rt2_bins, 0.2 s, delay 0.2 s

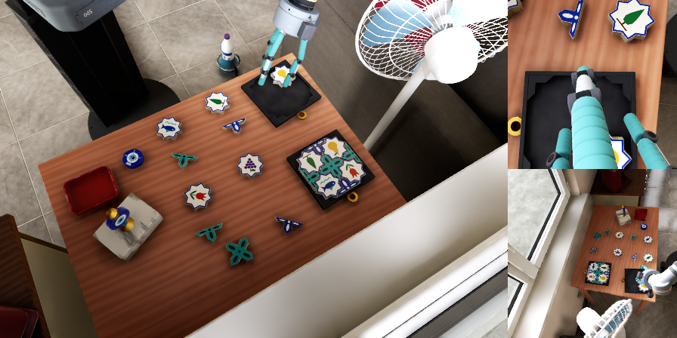R 594 208 71, 3 -50 -86, -85 -47 24, 77. Base. Camera 944 -285 836, -24 31 -92, 75 66 2

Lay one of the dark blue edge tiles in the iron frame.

0 128 90 124 124 129 98 101 128 128 128
